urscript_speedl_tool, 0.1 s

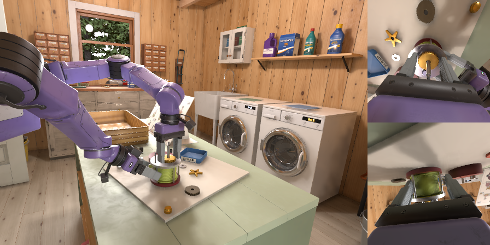R -102 343 681, 70 56 44, -53 0 85, 80. L -40 287 679, 0 100 0, -76 0 -65, 57. Base. Camera 394, 1 23 97, 100 -4 0

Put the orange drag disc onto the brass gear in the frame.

speedl(in_tool([0.000, 0.000, 0.000, 0.00, 0.00, 0.00]), a=5) # right
rq_move(65) # right
speedl(in_tool([-0.011, -0.001, -0.129, 0.00, 0.00, 0.00]), a=5) # left
rq_move(100) # left
set_base([0.000, 0.000, 0.00])
